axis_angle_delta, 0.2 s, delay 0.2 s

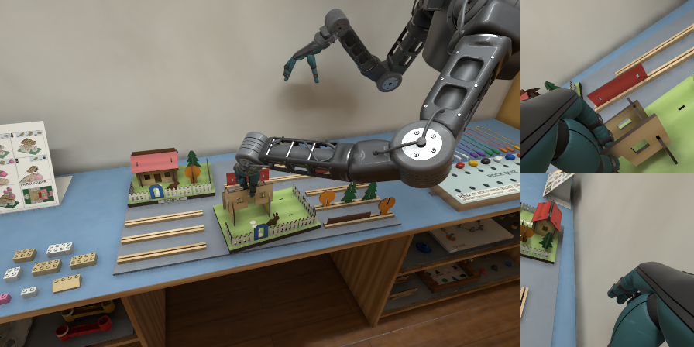R 459 -160 356, 0 0 -100, 100 0 0, 96, tips 15 -12 123, 21 106 124, 4 106 125, -13 107 122. L 524 311 146, -3 2 -100, -55 83 4, 0, tips 15 -40 124, 21 -54 124, 4 -54 123, -10 -40 67. Base. Camera 310 996 705, 21 -80 -57, -97 -26 0

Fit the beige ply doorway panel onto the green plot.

right position: 0.0 0.0 0.0
left position: 0.3 -0.2 -1.2; rotation: 0.91 -0.27 -0.31 0.2; gripper: 0.0; thumb: 0.1 -1.5 -0.6; index: 0.0 0.7 -0.3; middle: 0.0 0.7 -0.4; ring: 0.0 0.0 0.0
base: 0.0 0.0 0.0
